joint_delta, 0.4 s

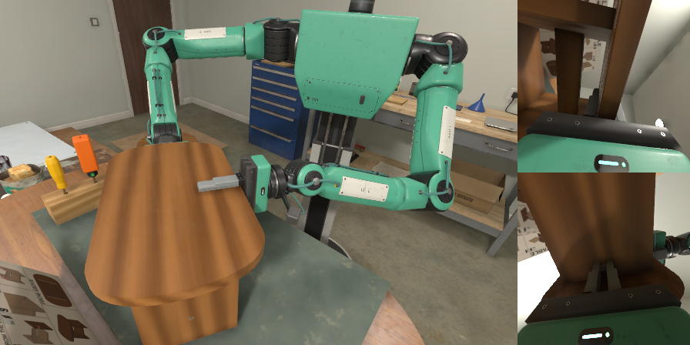R joints 79 67 -113 104 76 30 1, 648 -281 437, 75 66 -1, -66 75 1, 13. L joints 42 8 -53 86 14 -17 -67, 710 -154 471, 67 -74 0, 0 0 100, 18. Torso joints 812. Base. Camera 1054 76 772, -80 -29 -53, -38 92 6

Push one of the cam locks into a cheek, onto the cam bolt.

R500496502496502498501515 L486495505489491532498482
